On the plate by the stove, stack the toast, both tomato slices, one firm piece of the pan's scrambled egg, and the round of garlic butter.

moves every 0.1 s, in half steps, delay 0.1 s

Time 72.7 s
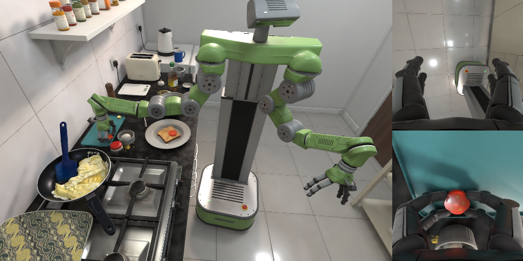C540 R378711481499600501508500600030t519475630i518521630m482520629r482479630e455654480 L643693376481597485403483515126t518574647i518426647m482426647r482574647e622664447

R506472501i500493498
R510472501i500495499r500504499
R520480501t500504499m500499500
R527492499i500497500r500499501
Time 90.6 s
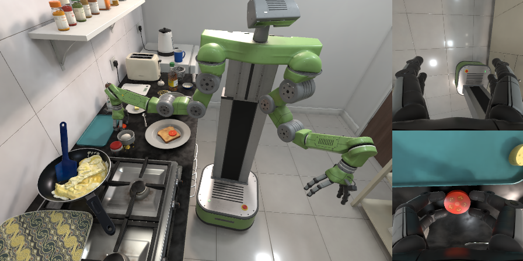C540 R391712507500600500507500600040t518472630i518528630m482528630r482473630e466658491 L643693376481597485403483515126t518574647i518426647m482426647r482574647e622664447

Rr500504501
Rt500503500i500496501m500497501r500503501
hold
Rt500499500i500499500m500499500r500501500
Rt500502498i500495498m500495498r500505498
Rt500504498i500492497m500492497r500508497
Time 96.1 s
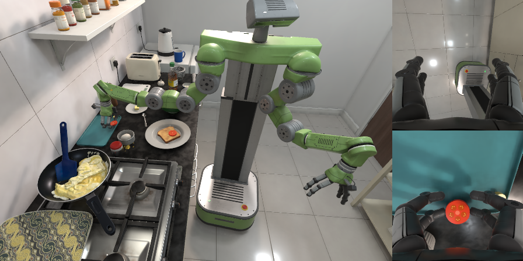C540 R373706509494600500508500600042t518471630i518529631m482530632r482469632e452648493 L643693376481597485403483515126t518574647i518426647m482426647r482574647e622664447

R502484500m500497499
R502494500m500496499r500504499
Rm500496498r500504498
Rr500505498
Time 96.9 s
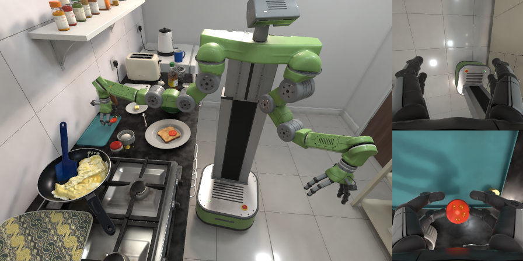C540 R373701509495600500508500600042t518471630i518529631m482530631r482470631e452646493 L643692376481597485403483515126t518574647i518426647m482426647r482574647e622663447

R502448500e498452500 L502450500e500450500
R502444500m500496498r500505498e498450501 L502446500e500448500
R504448501e498452501 L502450500e500452500
R502452500e498454501 L502454500e500454500
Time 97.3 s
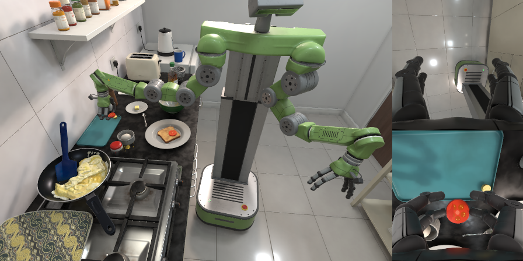C540 R373690509495600500507500600042t518471630i518529631m482529630r482471630e452636493 L643681376481597485403483515126t518574647i518426647m482426647r482574647e622654447

R502458500e498456501 L502460500e500458502
R502466500e500460500 L502470500e500466502
L502484500
Rm500496499r500504499 L504496501
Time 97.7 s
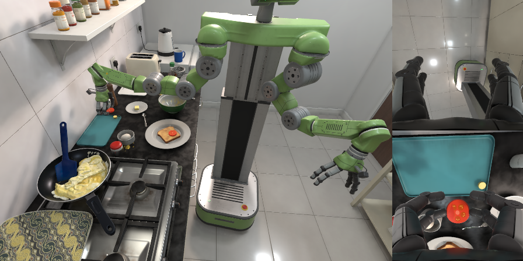C540 R373682509495600500508500600042t518471630i518529631m482529630r482471630e452627493 L643673376481597485403483515126t518574647i518426647m482426647r482574647e622645447

R502498500e498500501 Le498500501
hold
hold
R517498496500500506500
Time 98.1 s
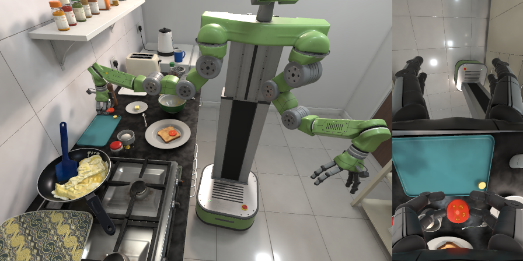C540 R373682509495600500508500600042t518471630i518529631m482529630r482471630e452626493 L643673376481597485403483515126t518574647i518426647m482426647r482574647e622644448

R537500493503500513500m500496500r500504500
R561502487505500520500
R579502481506500526500
R595506477506498533500 L502500500
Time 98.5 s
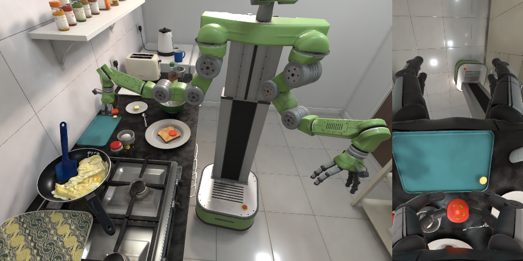C540 R382683507483598503508498600042t518471630i518529631m482529631r482471631e463636491 L643673376481597485403483515126t518574647i518426647m482426647r482574647e622644447

R601510476508498535500
R603514477508500535500
R601516476506500533500
R599518476503498519500r500504498
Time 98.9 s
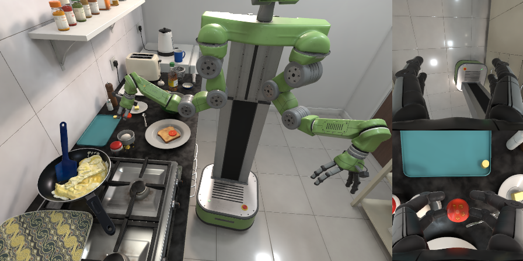C540 R402685502458590508508495600042t518471630i518529631m482529631r482471631e495654484 L643673376481597485403483515126t518574647i518426647m482426647r482574647e622644448

R597520477501498502500m500496498
R594522479498498485500
R593526476496498474500
R590530478495498470500m500497499
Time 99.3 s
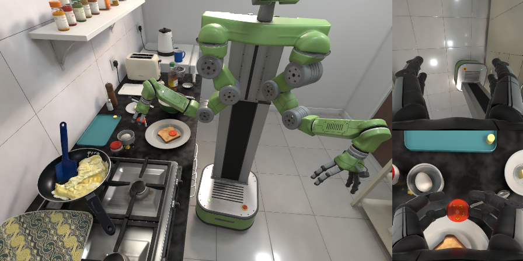C540 R423689497458590508506495600042t518471630i518529631m482529630r482471630e518659479 L643673376481597485403483515126t518574647i518426647m482426647r482574647e622644448

R590532478493498469500
R585530481493498469500r500503499
R577530482495498472500
R560524484497498479500
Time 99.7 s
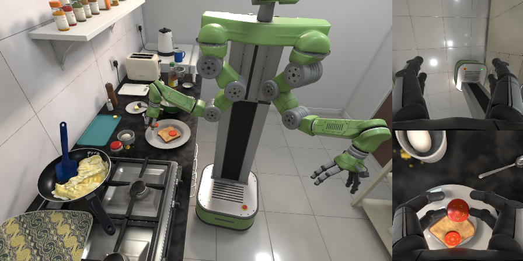C540 R441695492477597503504497600042t518471630i518529631m482529630r482471630e527656478 L643673376481597485403483515126t518574647i518426647m482426647r482574647e622644448

R542516490498500485500
R521510497498500491500
R506504500
hold
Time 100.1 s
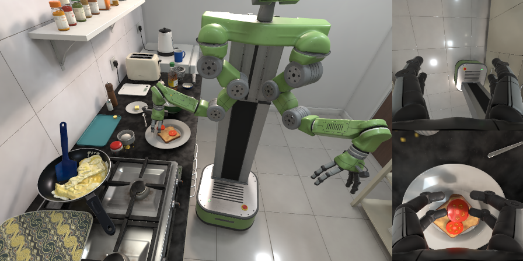C540 R449698490486599502503498600042t518471630i518529631m482529630r482471630e532655477 L643673376481597485403483515126t518574647i518426647m482426647r482574647e622644448

Rm500498499
Rr500502499
hold
hold
Rr500503500
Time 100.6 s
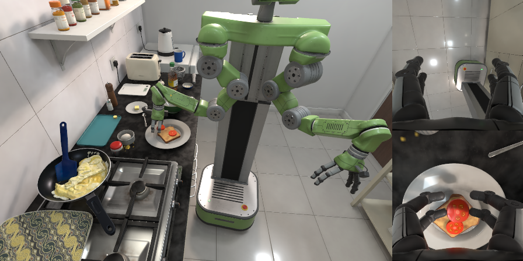C540 R449698490486599502503498600042t518471630i518529631m482530630r482471630e531654477 L643673376481597485403483515126t518574647i518426647m482426647r482574647e622644448

Rm500497499e491520502
Re491520502
R498502500
Rr500503499
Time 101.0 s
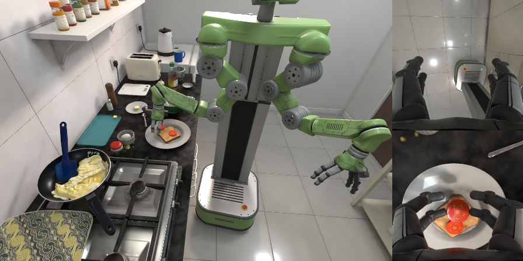C540 R449698490486599502503498600042t518471630i518529631m482529630r482471631e531656477 L643673376481597485403483515126t518574647i518426647m482426647r482574647e622644448

hold
hold
R510506501
R519516497m500496500
R524524496
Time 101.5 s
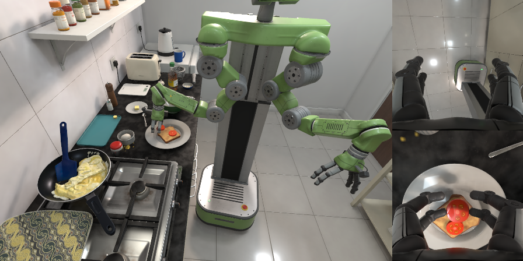C540 R450699490486599502503498600042t518471630i518529631m482529630r482471631e532657477 L643673376481597485403483515126t518574647i518426647m482426647r482574647e622644448

R524526496
R517526496r500504498
R507522498t500497500i500503500m500499499r500501498
R500512500t500494504i500506504m500503503r500497503
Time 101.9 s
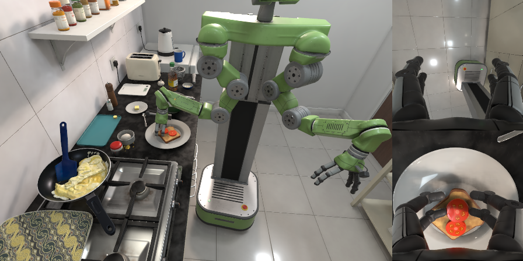C540 R454704489486599502503498600042t518471630i518529631m482529631r482471631e537658476 L643673376481597485403483515126t518574647i518426647m482426647r482574647e622644448

Rm500504504r500496504
Ri500504503m500504504r500496505
Rm500503502
Rr500497501
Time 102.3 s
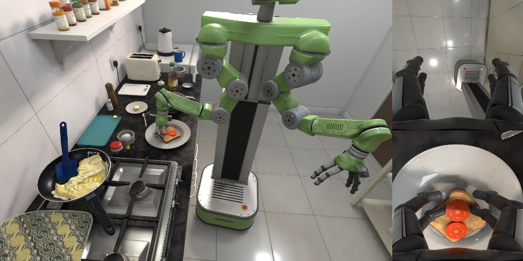C540 R454706489486599502503498600053t518465634i518535634m482533635r482467635e538658476 L643673376481597485403483515126t518574647i518426647m482426647r482574647e622644448

Rm500502500
Rm500503500
Rr500498500
hold
R500490502m500502499e500494500 L500490502e500492500
R500474502e498484500 L500474502e500476500
R500462502m500500499e496474501 L500460500e500464498
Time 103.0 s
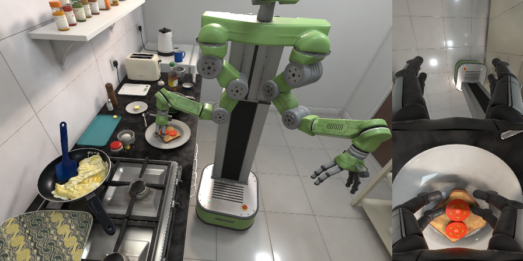C540 R454705489486599502503498600053t518465634i518535634m482536635r482465635e538658476 L643673376480597485403483515126t518574647i518426647m482426647r482574647e622643448

R500462502m500499500r500501500e498468501 L500460500e500464498
R500466500e498466500 L500464502e500466498
R500470500m500499500e500466500 L500470502e500470500
R500470500e500468500 L501470502e500470500
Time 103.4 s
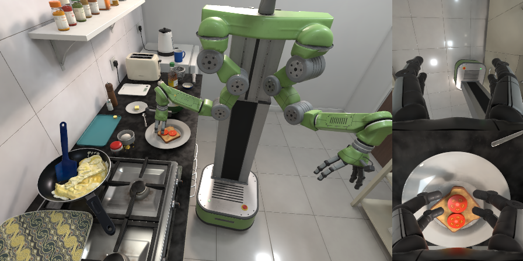C540 R454697489486599502503499600053t518465634i518535634m482536634r482465635e537651476 L643665376481597485403483515126t518574647i518426647m482426647r482574647e622636447

R501468502e500468500 L500468500e500468500
R500468502e500468500 L500466502e500466500
R500474502e500468500 L500470502e498470501
R500486500e502476499 Le498484501
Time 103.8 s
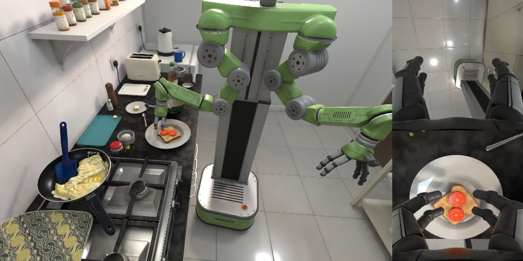C540 R454690489486599502503498600054t518465634i518535634m482535634r482465635e537644476 L643658376481597485403483515126t518574647i518426647m482426647r482574647e622629447

hold
hold
hold
hold
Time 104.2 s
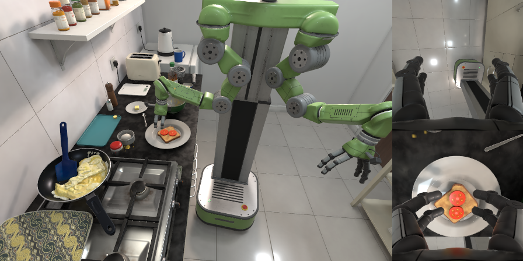C540 R454689489486599502503498600054t518465634i518535634m482535634r482465635e537641476 L643656376481597485403483515126t518574647i518426647m482426647r482574647e622627448

hold
Rt500495505i500505505m500504505r500495504
Rt500483511i500517511m500517511r500483510
Rt500470512i500528512m500527513r500472512
Rt500469508i500532508m500532508r500468508
Rt500478502i500521503m500520503r500480503
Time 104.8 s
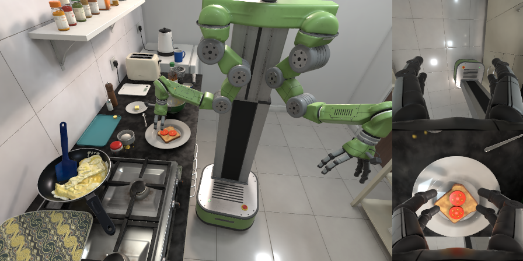C540 R454689489486599502503498600086t518449645i518551645m482551644r482449644e537641476 L643656376481597485403483515126t518574647i518426647m482426647r482574647e622627448

Rt500489499i500512499m500512499r500488499
Ri500504499r500496499
hold
hold
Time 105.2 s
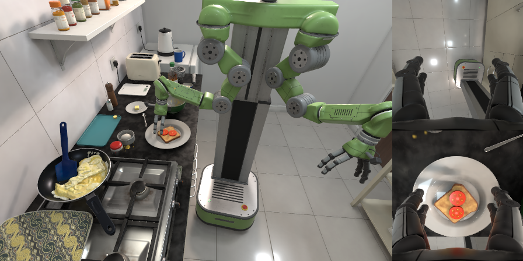C540 R454689489486599502503498600126t518427647i518573647m482573647r482427647e537641476 L643656376481597485403483515126t518574647i518426647m482426647r482574647e622627448

R483496504500498502500t500501500i500499500m500499500r500501500
R464488505499496506500t500504500i500497500m500497500r500503500
R443478504499496510500t500504501i500495502m500495502r500505502
R430470501498494514500t500508502i500490503m500489503r500511503
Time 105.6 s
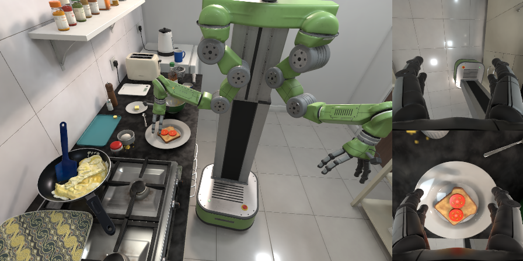C540 R451687489484599501502499600126t518428647i518572647m482572647r482428646e534642477 L643656376480597485403483515126t518574647i518426647m482426647r482574647e622627448

R425460493498492516500t500503500i500496500m500497500r500503500
R430450484498490516500t500501500i500497500m500497500r500503500
R440442470498490516500t500498499i500504498m500504498r500496498
R448436462498492516500t500502500i500499499m500498499r500502499
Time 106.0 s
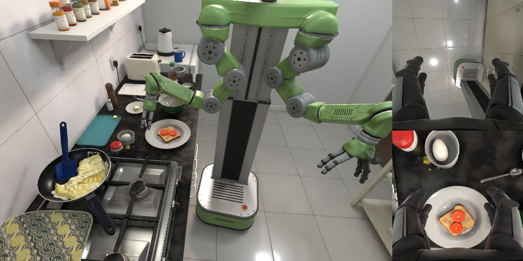C540 R435679487474597499496500600117t518433647i518566648m482566648r482434648e524643479 L643656376481597485403483515126t518574647i518426647m482426647r482574647e622627448

R456430456497492518500t500504499i500498499m500498499
R459426450497492518500t500505499m500497499
R460426448496492516500t500504500i500497500m500496500r500504500
R457426450496492516500t500503500i500496500m500496500r500504500
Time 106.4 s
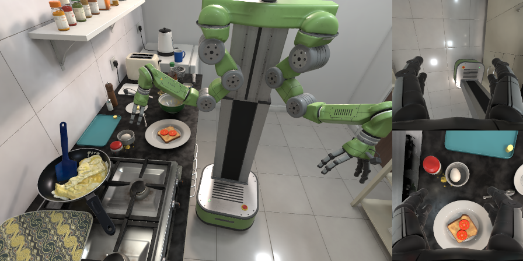C540 R425665478462593496490500600112t518436647i518564647m482564647r482436647e517641479 L643656376481597485403483515126t518574647i518426647m482426647r482574647e622627448

R457426450498490516500i500496500m500495500r500504500
R458426448497490518500t500505500i500494500m500495500r500504500
R457426450497492518500t500506500m500495500r500504500
R460426448496492516500i500494500m500495500r500504500
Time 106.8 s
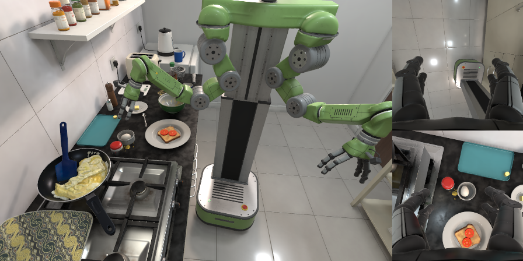C540 R415649466452588492484500599104t518440647i518560647m482559647r482441647e508637478 L643656376481597485403483515126t518574647i518426647m482426647r482574647e622627448

R466430446496490516500t500507500m500495500r500504500
R474440442498490516500t500503500i500496500m500495500r500504500
R485452436497490514500t500507500i500496500m500495500r500504500
R497462429494486509500t500502500i500496500m500495500r500507500
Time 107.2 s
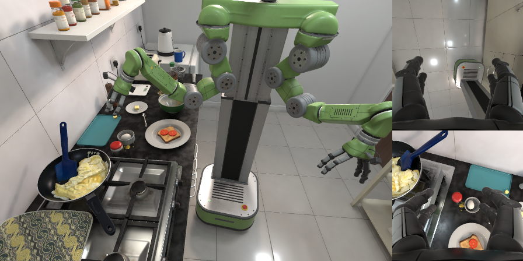C540 R407634454444582488477499597091t518448647i518554647m482553647r482445647e499634474 L643656376481597485403483515126t518574647i518426647m482426647r482574647e622627448

R512474422493484502500t500507500i500496500m500495500r500504500
R521486417494484500500t500502500i500493500m500495500r500506500
R524498413494482499500t500507500i500496500m500495500r500505500
R522506413494482499500t500507500i500494500m500495500r500507500
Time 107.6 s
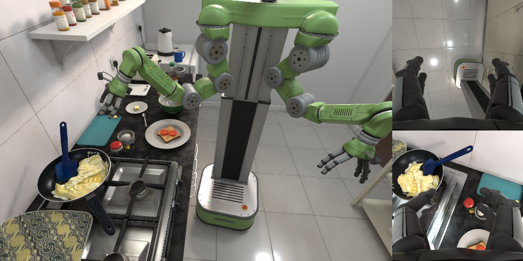C540 R408629437443579479468502595081t518453647i518550647m482548647r482451647e496632470 L643656376481597485403483515126t518574647i518426647m482426647r482574647e622627448

R514518415497484495500i500495500m500495500
R505526415500488492500t500506500i500493500m500495500r500505500
R495536416501492488500i500495500m500495500r500505500
R483542419503492486500t500504500i500495500m500495500r500505500
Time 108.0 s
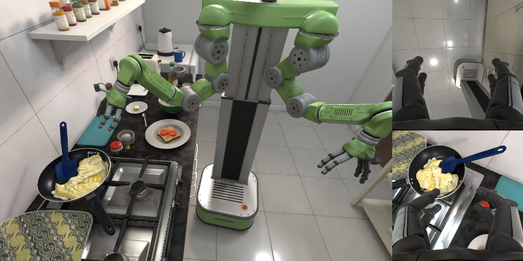C540 R411632418448581472457504590067t518460647i518543647m482542647r482457647e494632464 L643656376481597485403483515126t518574647i518426647m482426647r482574647e622627448

R477550420504492484500t500504500i500495500m500495500r500505500
R477552422504494484500t500505500i500495500m500495500r500505500
R476550426503494486500t500505500i500495500m500495500r500505500
R478546432503494488500t500504500i500495500m500495500r500505500
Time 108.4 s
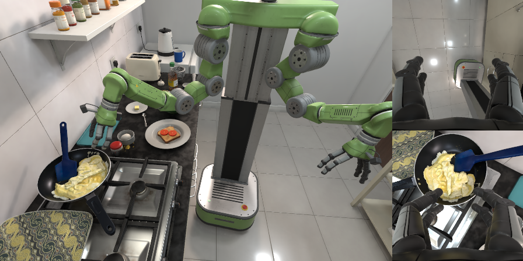C540 R407643400460587473454506588056t518465647i518537647m482536647r482463647e486629455 L643656376481597485403483515126t518574647i518426647m482426647r482574647e622627448

R483536446502496492500i500495500m500495500r500505500
R488522466501498494500t500503499i500495499m500496499r500505499
R496510484t500507498i500490498m500491498r500510498
Rt500501500i500499500m500499500r500501500
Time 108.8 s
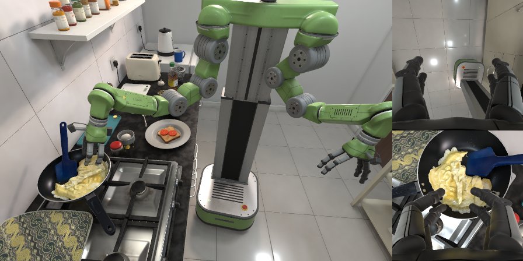C540 R404651387467591474451507587047t518469647i518532647m482531647r482468647e480625447 L643656376481597485403483515126t518574647i518426647m482426647r482574647e622627448

Rt500498501m500501501
hold
hold
hold
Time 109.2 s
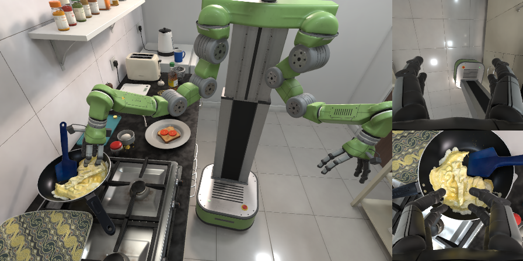C540 R404651387467591474451507587045t518470647i518530647m482530647r482470647e479625447 L643656376481597485403483515126t518574647i518426647m482426647r482574647e622627448

R498508500500500502500t500503499i500497499m500497499r500503499
R494518499501500502500t500506498i500492498m500491498r500508498
R494524500503500505500t500505500i500495500m500495500r500505500
R492522500t500504501i500496501m500496501r500504501
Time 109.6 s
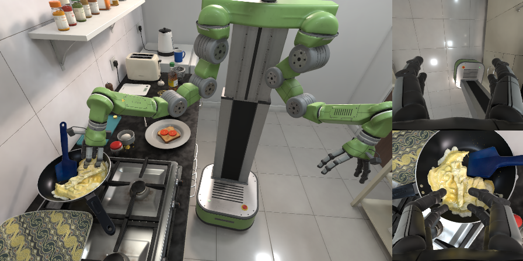C540 R402654387466591475451506587037t518473646i518526646m482525646r482474645e479626447 L643656376481597485403483515126t518574647i518426647m482426647r482574647e622627448

R494524499501502504500t500503501i500497501m500498501r500502501
R492522498503502505500t500504500i500496500m500496500r500504500
R494524499503500505500t500505500i500495500m500495500r500505500
R492522498501500504500t500502499i500498499m500497499r500502499
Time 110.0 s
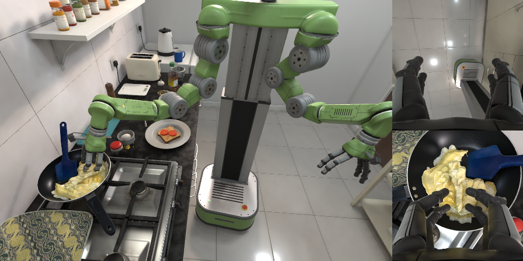C540 R401660386463590477452503588029t518478647i518523646m482522647r482477646e480628447 L643656376481597485403483515126t518574647i518426647m482426647r482574647e622627448

R494524500501502504500t500506499i500492498m500492498r500508498
R496524501501502504500t500503500i500496500m500497500r500504500
R500530500t500503499i500496499m500496499r500504499
R502534500t500498500i500502501m500503501r500498501
